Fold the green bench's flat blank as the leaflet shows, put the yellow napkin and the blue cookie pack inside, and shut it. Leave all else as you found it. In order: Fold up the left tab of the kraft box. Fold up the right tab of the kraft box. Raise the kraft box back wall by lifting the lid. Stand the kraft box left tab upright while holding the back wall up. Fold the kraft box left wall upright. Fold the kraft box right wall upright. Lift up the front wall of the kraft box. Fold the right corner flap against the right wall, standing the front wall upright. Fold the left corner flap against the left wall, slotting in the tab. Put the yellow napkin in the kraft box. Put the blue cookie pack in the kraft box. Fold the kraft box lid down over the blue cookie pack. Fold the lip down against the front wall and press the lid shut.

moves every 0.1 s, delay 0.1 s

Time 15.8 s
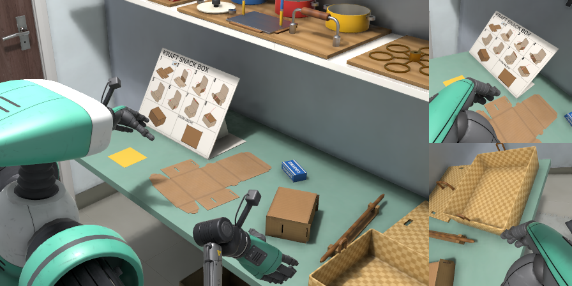C529 R535704501524553581577541451096t515488623i521606624m504606625r487607622l472604602e494716404 L455680600578561515525492403096t515512623i521394624m504394625r487393622l472396602e352694563

hold
Lm500502500
Li498500500m500519499r500511501l500502501
Li496500500m500544485r500542494l502524507
Li495500500m502555462r502563467l506554496
Lm502541456r503551448l507561468
Li498500500m502517469r502523457l505538455
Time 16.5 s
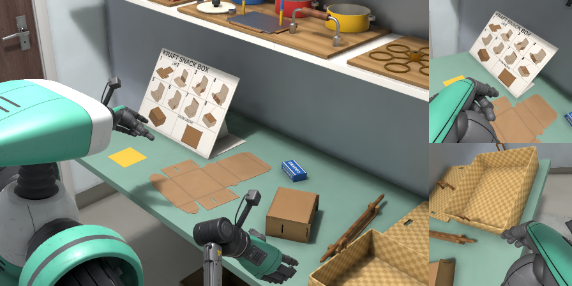C529 R535704501524553581577541451096t515488623i521606624m504606625r487607622l472604602e494716404 L455680600578561515525492403076t515512623i517395624m505448599r488450602l476438605e352694563

Ll501511465
Lm500501494l500500486
Lm500500496r500500498l500499494
Rm500498500 Lr500500498
Ri498500500m500481499r500489501l500498501 Lr500500498
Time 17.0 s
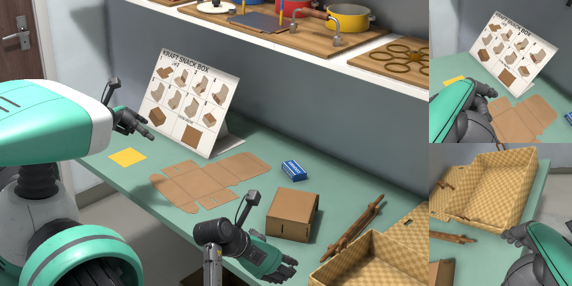C529 R535704501524553581577541451096t515488623i521606624m504606625r487607622l472604602e494716404 L455680600578561515525492403072t515512623i515395624m506456575r490461570l478461561e352694563

Ri496500500m500456485r500458494l502476507 Lr500500498
Ri495500500m502445462r502437467l506446496
Rm502459456r503450448l507439468 Lr500500498
Ri498500500m502483469r502477457l505462455 Lr500499499
Rl501489465 Lr500499499
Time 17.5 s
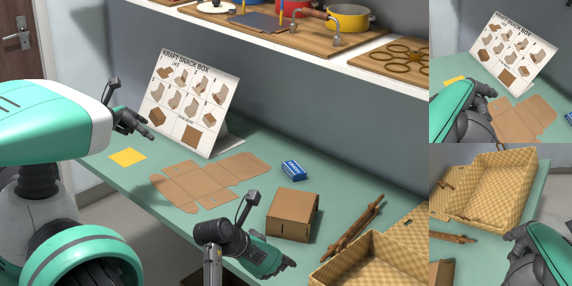C529 R535704501524553581577541451072t515488623i516604624m506545585r490540581l478541586e494716404 L455680600578561515525492403072t515512623i515395624m506456575r490461567l478461560e352694563

Rm500499494l500500486
Ri500499500m500500496r500501495l500501494
R500499501499497498500t500506501i500494501m500500497 L503502500499504501500t500494501i500505501
R501499502497491494500t500511501i500489501 L508506501498511503500t500489501i500511501
R502498503495487491500t500512501i500486498 L513510502497516505500t500488501i500512501
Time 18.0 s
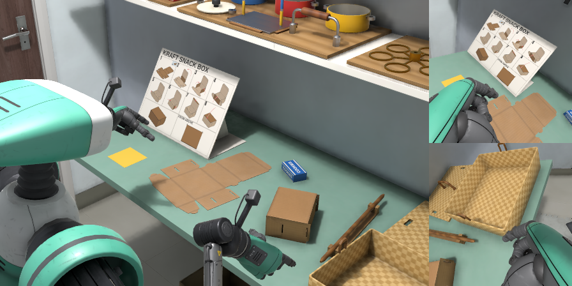C529 R535704501522554581579539453066t515491624i516601625m506544575r490540567l478539560e494716404 L456681600577562512521491403066t515509624i515398625m506456575r490460566l478461560e352694563

R503498503494485490500t500511499i499486492 L515512502497518505500t500489499i500513495
R502498503493485489500t500511493i500486484 L516512501498519505500t500489493i500513487
R502498503493484489500t500512485i501489485 L516512501498520505500t500488485i500513483
R502498504494484489500t500510484i501490491 L516510501498520504500t501490484i501510488
R502498504494484490500t501509489i501497498 L516509500499520503500t501491489i501509495e502486509
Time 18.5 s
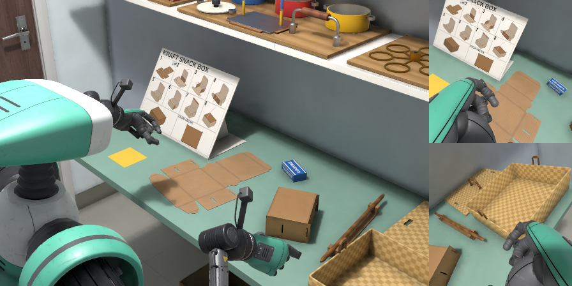C529 R535704502511560579594519472034t516512614i516577609m506544575r490540566l478539560e497711397 L464687599571569484490487401034t516488614i516421610m506456575r490460566l478461560e353692565

R502498504494485490500i500496500 L517507499501520501500t500495495i500503499
R502497504494485489500i500497500 L517506498502520500500t500497498i501503499
R501498504494484489500t500505500e509485488 L518505496503520499500t500496500i500501500
R501498504494484489500t500506499i501494498m500500498r500500499l501500498 L518503495504520498500t500494499i501506498m500500498r500500499l501500499
R502498503494484489500t500501500i500499500m500500499l501500499 L519503494505520497500t500498500i500501500m500500499r501500500
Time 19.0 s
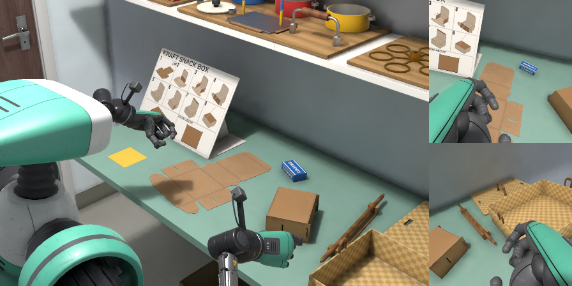C529 R536703504502568574600499498022t516521607i517572608m506544575r490540566l478539560e501704391 L472690597560570463456490411023t516480607i517428607m506456575r490460566l478461560e355685570

R502497504494485490500t500501499i500497499 L519503493506519497500t500498499i500503499r500500499
R502497504494485490500t501508497i501493497m500500498r500500498l500500498 L520504490507519497500t501491497i501508497m500500498r500500498l500500498
R501497504494484490500t501500500i500502500m500500501r500500501l500500501 L521504488509518496500t501500500i500498501m500500501r499500500l500500501
R501498504494484489500t500498501r500500501l500500501 L522504486510517496500t500502501r500500501l500500501
R501498505494484489500 L522504485511517497500i499494502
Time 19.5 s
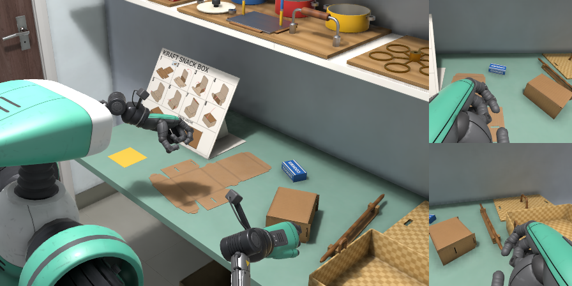C529 R537703506496576565595482527015t517525605i517568606m506544573r490540565l479539559e504698388 L482693592550573453429503429015t517474605i517432607m506456573r490460565l479461559e361682575

R501498505494485489500 L521504483512517497500
R501498504493484490500 L521505481513516498500
R501497504493484489500 L521506478513515498500
R501497504494484489500 L521506477514514498500
R501498504494485490500 L520506476514514499500
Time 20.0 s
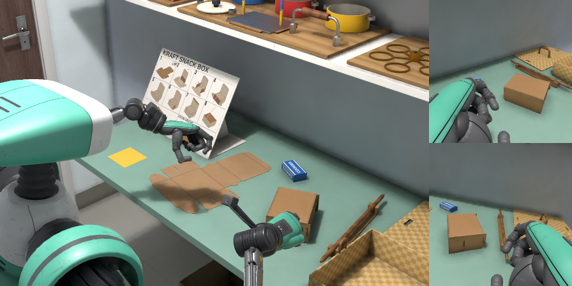C529 R537702508495584554579470554020t517522606i517571607m506544574r490540566l479539560e508692387 L492696583540581457413519454020t516477606i517428608m506456574r490460566l479461560e372688576

R500498504494485490500 L519505475515514499500
R500498505494484489500 L518504475515514499500
R500498505494484489500 L518504474515514499500
R500498504494484489500 L517503474516513499500
R500498504494484490500 L516503473516513498500
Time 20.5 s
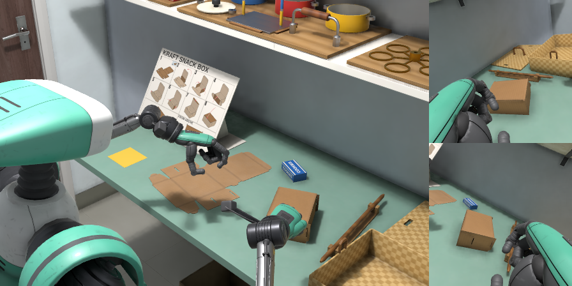C529 R538701510498590543555465576020t517522606i517571607m506544574r490540566l479539560e511688389 L501699570532590471405528484020t516477606i517428608m506456574r490460566l479461560e383692576

R500498504493484490500 L515502473516513498500
R500498505493484489500 L515502473515512499500
R499498505494485489500 L514502474515512499500
R500498504495486490500 L513502476514511499500
R500498502496490493500 L509501483510508499500
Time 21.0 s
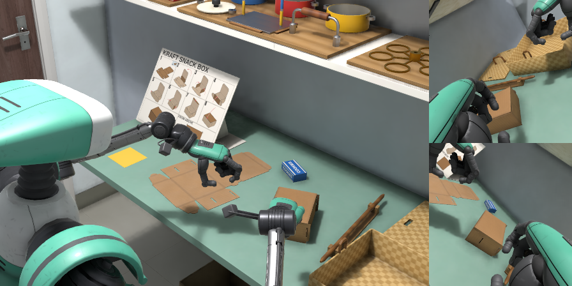C529 R538701512504595532527468591020t517522606i517571607m506544574r490540566l479539560e514685394 L509700558530595489406531513020t516477606i517428608m506456574r490460566l479461560e394694576

L504500492
hold
hold
hold
hold
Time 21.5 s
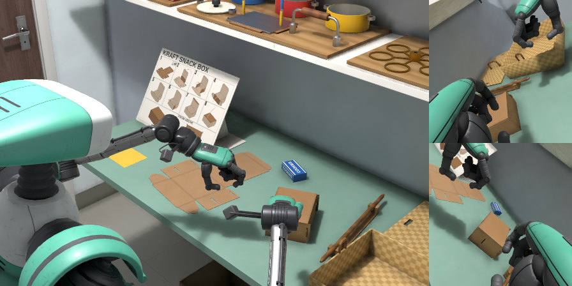C529 R538701512506595530519469593020t517522606i517571607m506544574r490540566l479539560e515684396 L511701555530595494407531519020t516477606i517428608m506456574r490460566l479461560e397694575

B501503500
B502510500
B505521501
B507532501
B510542502
R499500504 B512550502
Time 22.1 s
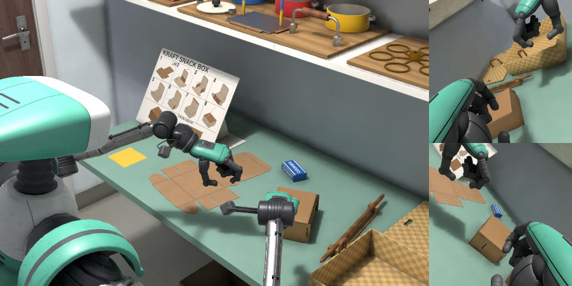C529 R536701518506595531519469593020t517522606i517571607m506544574r490540566l479539560e513684403 L508700561530595494407530519020t516477606i517428608m506456574r490460566l479461560e395694582

B514558502
B515563502
B515568502
B516570502
B516571502
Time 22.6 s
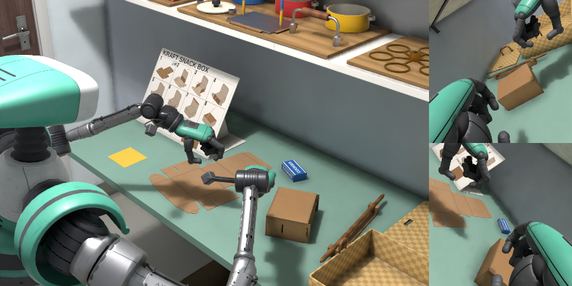C529 R525701548506595530519469593020t517522606i517571607m506544574r490540566l479539560e503684432 L497701591530595494407531518020t516477606i517428608m506456574r490460566l479461560e383694610

B517569502
B516567503
B515563502
B513557502
B511549501
